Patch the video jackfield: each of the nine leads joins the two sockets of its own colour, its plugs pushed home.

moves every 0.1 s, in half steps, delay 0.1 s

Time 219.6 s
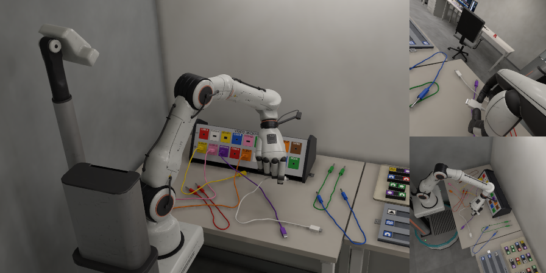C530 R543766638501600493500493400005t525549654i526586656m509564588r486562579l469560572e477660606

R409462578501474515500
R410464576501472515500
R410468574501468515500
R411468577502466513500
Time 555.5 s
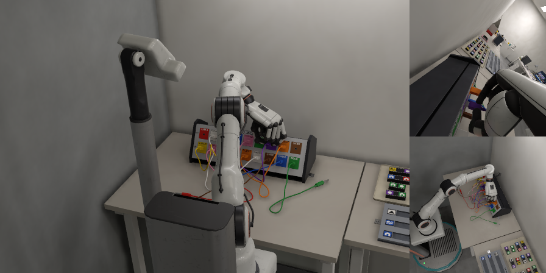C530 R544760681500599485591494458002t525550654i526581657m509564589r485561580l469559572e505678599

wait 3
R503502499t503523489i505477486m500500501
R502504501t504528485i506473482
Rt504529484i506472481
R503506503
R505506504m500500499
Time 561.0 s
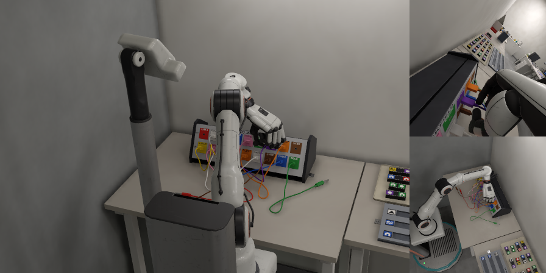C530 R542760677496600492592500460000t524551655i526580657m509562605r486557594l469555585e504668591

Rt500504500i501494499
R502498501t500504500i501494499
R503500503t500500499i500498499
R504502508t502511494i502488493m500500498r500501498l501500498
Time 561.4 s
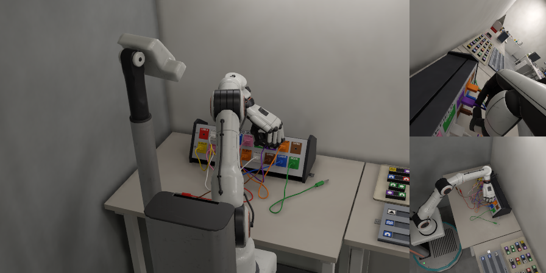C530 R542760678496600492591500460000t524553655i526576658m509562605r486557594l469555585e504669592

R504506512t504522487i505478485m500500495r500500496l501501496
R507510517t505529483i506472480r500500496
R507512524m500500495r500500496l501501496
R506512525m500500496r500500496l501501496
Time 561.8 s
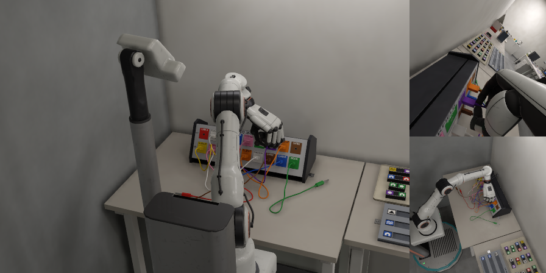C530 R542761679496600492591500459000t524556653i527575656m509562601r486557590l470556581e505670593

R506508525499496502500m500500496r500500496
R508508524m500500496r500501496l500501497
R506506519m500500496r500501496l500501497
R505502515m500500496r499501496l500501497
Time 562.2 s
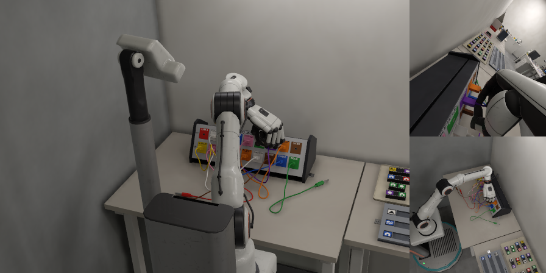C530 R543761679496600494591501458000t524557653i526576656m509562595r486558585l470558576e505671593

R505500510m500501496r499501497l500501497
R505498510m500501497r499501497
R505498510m500502498r500502498l500501498
hold
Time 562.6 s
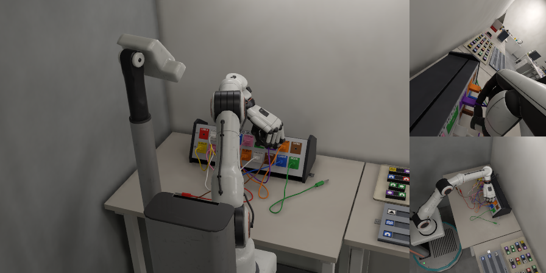C530 R543761679496600493591501459000t524557653i526575656m509563590r486559581l469559573e505670593

Rm500501499r500502499
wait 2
R504498508i506472481
R502496505
R502494505
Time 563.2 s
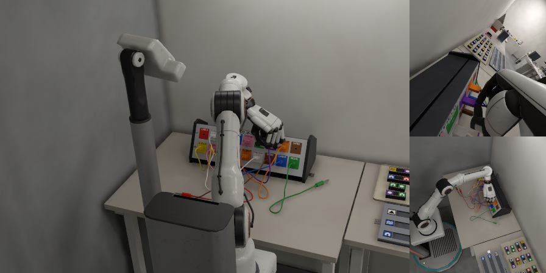C530 R543761679496600493591501459000t524557653i527575656m509564589r486561579l469560572e505670593

hold
R503496510
R504496512
R505498515
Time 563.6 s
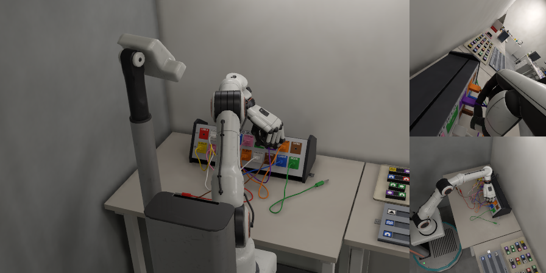C530 R543761679496600492591501459000t524557653i527575656m509564589r486561579l469560572e505670593

R507502517
R506506519
R505508523
R504510525
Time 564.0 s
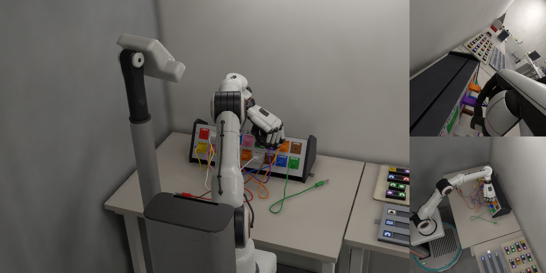C530 R543762679496600493591501459000t524557653i526575656m509564589r486561579l469560572e505671593

R503512529
R503514533
R502514537
R503512539t505524485
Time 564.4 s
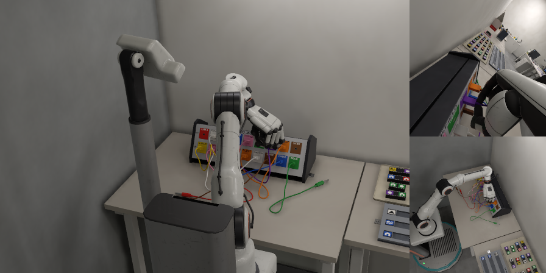C530 R542762679496600494590501457000t524559652i526577655m509564589r486561579l469560572e505672594

R506512542
R509512539t506522486
R502504505500500500500
hold
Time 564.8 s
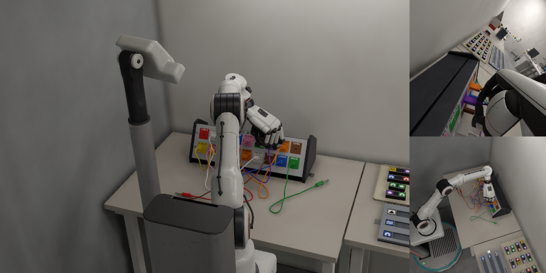C530 R542762679497600496590501456000t523561652i526578656m509564589r486561579l469560572e504670593

hold
R502498511495494502500i506473482
Rt505522486
hold
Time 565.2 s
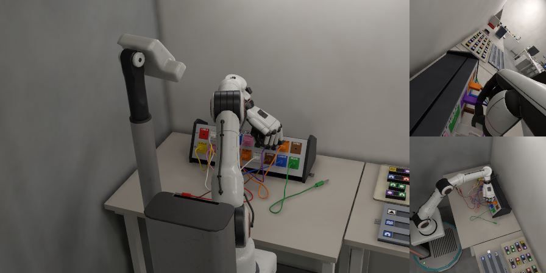C530 R542763679496600496589502455000t523561652i527574655m509564589r486561579l469560572e505670593

Ri506473482
hold
R503498510t505519488i505476484m500499501r500500501l501500501
R502498507t504505496i502492493m500497505r500500504l501499502
R501494504t502487503i499510499m499500509r500497512l501497507
